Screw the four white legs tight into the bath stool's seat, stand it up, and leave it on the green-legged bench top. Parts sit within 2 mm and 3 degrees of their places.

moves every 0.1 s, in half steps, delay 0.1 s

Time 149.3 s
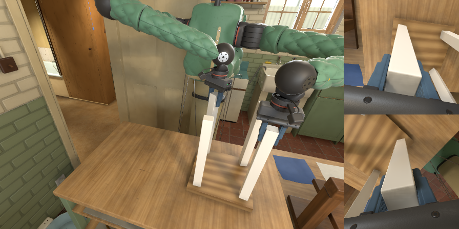C532 R551592420500600500443500582036e437497458 L581592356500600500409500542036e697530407

R498498502500496500524 L498498504500496500524
R500498502500490500500 L498498504500488500500
R500498504498472500500 L498498504500470500500
R500498504498444500500 L498498502500444500500
R498496504500418500500 L498494504500418500500
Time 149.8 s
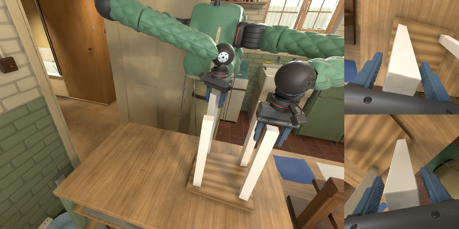C532 R551592420500600500432500573060e437497458 L581592356500600500404500528060e697531407

R498496504500400500500e499524494 L498494504500400500500e493504491
R498498504500392500500 L498496504500392500500
R498496504500390500500 L498496504500388500500
R498498504500388500500e497526494 L500498504500388500500e491504491
R498498504500388500500 L500496502500388500500
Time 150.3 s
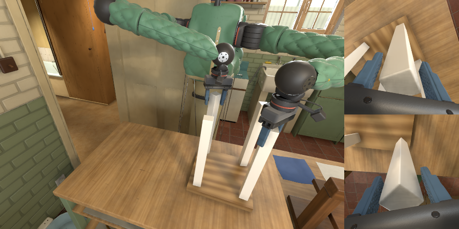C532 R551592420500600500401500490060e436501458 L581592356500600500420500440060e697532407

R500498504500388498500 L498496502500388500500
R500498504500388498500e500524496 L498498504500388500500e489504493
R498496502500390500500 L498496504500388500500
R498496504500388500500 L498494504500388500500
R498498504500388500500 L498496504500388500500e487504491
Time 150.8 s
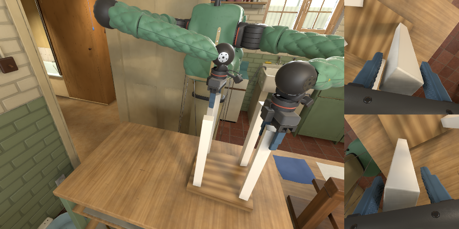C532 R551592420500600501456501410060e435505458 L581592356500600500509500400060e698531407

R498500504500388500500 L498498502500388500500
R498498502500386500500e500514496 L498496502500386500500
R498496502500388500500 L500498504500390500500
R500496502500386500500 L498494504500386500500e487502491
R500498504500390498500 L498496504500388500500
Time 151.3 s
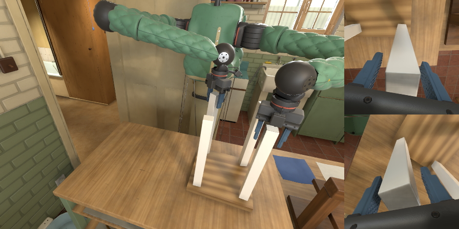C532 R551592420499600501553501415060e434508458 L581592356500600500589500454060e697532407

R498498504500388498500 L498496504500386500500
R498498504500388500500e502516496 L498498504500388500500e489506493
R498498504500388500500 L498496502500390500500
R500496504500388500500 L500496502500388500500
R498498504500394500500e502514496 L500496504500394500500e491504491
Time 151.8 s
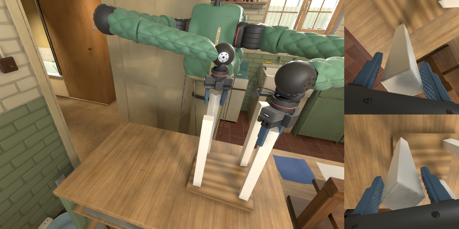C532 R551592420500600500600500490060e433511458 L581592356500600500590500543060e697532407

R500496502498408500460 L498496504500408500460
R500496502498432500460 L498496504500432500460
R498498504500466500460 L498496504500466500460
R498498504500490500460 L498496504500490500460
R498498504500502500490 L498496504500502500490
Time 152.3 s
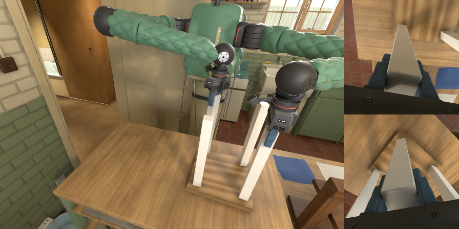C532 R551592420500600500582500557036e433513458 L581592356500600500541500591036e697533407

R498498504500526502490 L498496504500528500490
R498498504500562502490 L498496504500562500490e487500491
R498498504500590502500 L498496504498590500500
R498498504500606502500e506496495 L498496504498606500500
R498498502500610500500 L498496502500608500500
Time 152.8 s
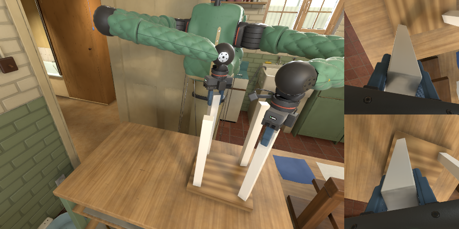C532 R551592420500600500599500513036e433512458 L581592356500600500579500562036e697532407

R498498502500614500500e508494495 L498496502500614500500e491500489
R498498504500614500500 L498496502498614500500
R498498504500614500500 L498496504498614500500
R498498504500612500500e508498495 L498496502498612500500e491502491
R498498504500614500500 L498496502498614500500
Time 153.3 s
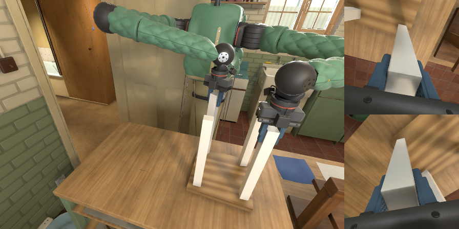C532 R551592420500600500563500423036e433510458 L581592356500600500594500466036e697532407

R500498504500614500500 L498496502498614500500
R500498504500614500500e508498495 L498496504498614500500e493502493
R498498502500614500500 L498496502498614502500
R498498504500612500500 L498496502500612502500
R498498504500612500500e504496498 L498496504498612502500e489502495
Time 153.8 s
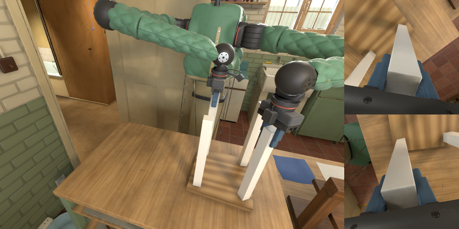C532 R551592420500600501468501405036e434506458 L582592356500600500521500402036e697531407

R500498504500614500500 L498496504498614502500
R500498504500612500500 L498496504500612502500
R500498504500612500500e506492497 L498496502500612502500e487504495
R498498502500612500500 L496496504500612502500
R500498502498614500500 L496496504500614502500
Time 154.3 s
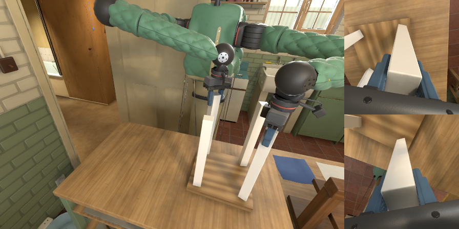C532 R551592420500600501402500478036e435503458 L582592356500600500428500431036e697531407

R500498504498612500500 L498496504500614502500e489504493
R498498504498612500500 L498496504500612502500
R498498502498608500500e508490497 L498496504500606502500
R498498502498596500500 L498496504500594500500e487500491
R500498502498562500500 L498496502500564500500
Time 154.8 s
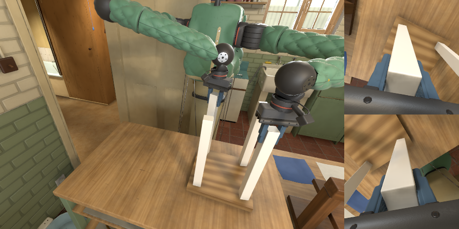C532 R551592420501600500428500569036e436499459 L581592356500600500402500522036e697531407

R498498502498528500500
R498498502 L498496504500506500500
hold
R498498504498498500524 L498496504500500500524
R498498504498492500500 L498496504500494500500
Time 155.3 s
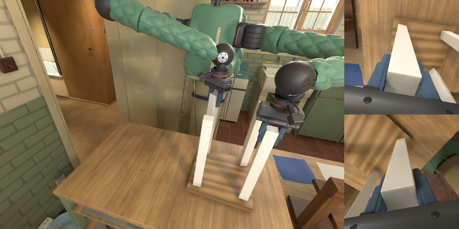C532 R551592420501600500443500582036e437498459 L581592356500600500409500541036e697531407

R498498502498484500500 L498496504500484500500
R500498502498462500500 L498496504500460500500
R500496504500436500500 L498496504500434500500
R498496504500412500500e501520494 L498498502500412500500e489504493
R498498504500396500500 L498498502500398500500
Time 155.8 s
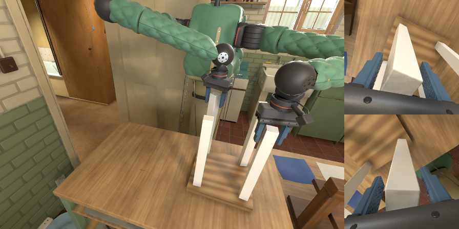C532 R551592420500600500419500558060e436499459 L581592356500600500400500508060e697531407

R500498504498386500500 L498496504500388500500
R500498504498388500500 L500496504500388500500e489506493
R498496504500390500500 L500496504500388500500
R498498504500388500500e500520496 L498496504500388500500e489500493
R498498504500386500500 L498498504500386500500
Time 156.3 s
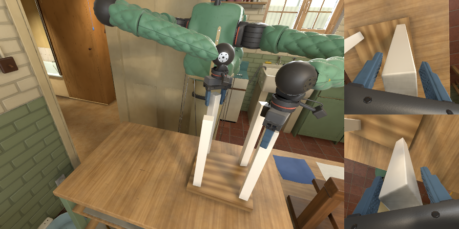C532 R551592420500600500407500463060e435503458 L581592356500600500439500420060e697531407

R498496502500386500500 L498496502500386500500
R498496502500386500500 L498496504500386500500e487504491
R498498504500388500500 L498498504500388500500
R498498504500388500500e503520494 L498496504500386500500
R500498504500386500500 L500496504500386500500
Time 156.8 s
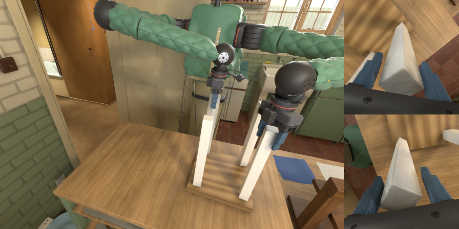C532 R551592420500600500482500402060e434507458 L581592356500600500536500407060e697532407

R500496502500386500500 L500496502500386500500
R498498504500388500500e500520496 L498498504500388500500e487506489
R498496504500388500500 L498496502500388500500
R498498504500386500500 L498494504500386500500
R498498504500388500500e502518496 L498496504500388500500e489504491
